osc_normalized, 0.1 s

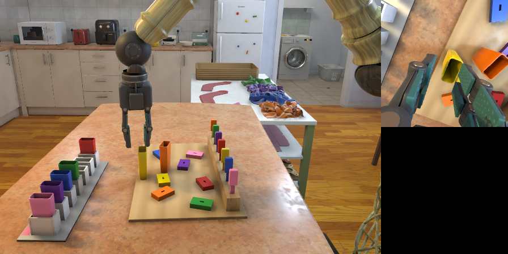R 679 -584 129, 0 -1 -100, -87 49 0, 36. Base. Camera 1112 126 454, -62 -71 -34, -75 66 1

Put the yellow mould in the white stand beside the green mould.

[-0.022, 0.005, -0.004, -0.003, 0.002, -0.040, 0.36, 0.000, 0.000, 0.000]
